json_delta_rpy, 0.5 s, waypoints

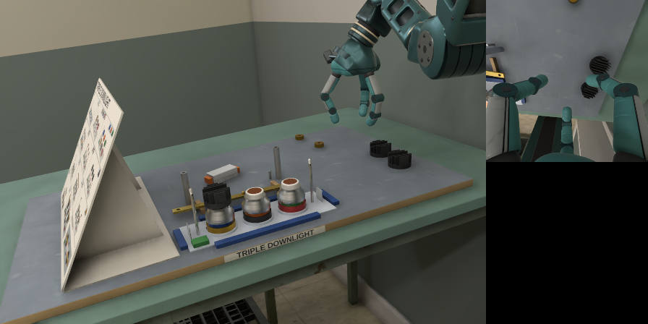R 522 5 955, -1 1 -100, -25 -97 -1, 71, tips 0 -44 152, 38 22 153, -38 22 152. Base. Camera -315 391 1219, 92 -14 -36, -19 -97 -11

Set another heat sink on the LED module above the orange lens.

{"arm": {"position": {"x": 35.7, "y": -73.1, "z": -34.3}, "rotation": {"roll": -0.6, "pitch": -0.3, "yaw": -26.4}, "thumb": {"thumb_x": 0.0, "thumb_y": -0.5, "thumb_z": 0.0}, "index": {"index_x": 0.3, "index_y": 0.1, "index_z": 0.0}, "middle": {"middle_x": -0.4, "middle_y": -0.5, "middle_z": -0.1}}, "base": {"forward": 0.1, "left": 0.0, "turn_left": 0.0}}
